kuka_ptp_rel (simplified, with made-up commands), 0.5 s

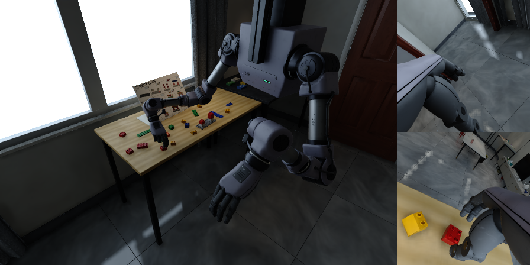R joints 13 26 82 62 -98 -91, 428 -348 51, 0 0 -100, -4 100 0, 56, tips 15 12 124, 24 82 125, 5 82 125, -11 40 66, -27 38 59. L joints 8 26 131 23 -99 17, 460 340 288, 0 0 -100, -100 0 0, 96, tips 15 12 123, 26 -105 124, 5 -106 125, -16 -106 122, -40 -102 103. Torso joints 533. Base. Camera 729 645 789, -40 -73 -55, -87 49 -1

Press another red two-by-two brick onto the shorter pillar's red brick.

R: PTP_REL {A1 0.41, A2 -0.85, A3 -2.30, A4 -1.08, A5 0.88, A6 -1.73}
R: GRIP(52.9)
R: SET_thumb({thumb_x 0.0, thumb_y 3.3, thumb_z 0.0})
R: SET_index({index_x 0.1, index_y -1.5, index_z 0.0})
R: SET_middle({middle_x 0.0, middle_y -1.5, middle_z 0.0})
L: PTP_REL {A1 -0.04, A2 0.17, A3 0.02, A4 0.12, A5 0.05, A6 0.09}
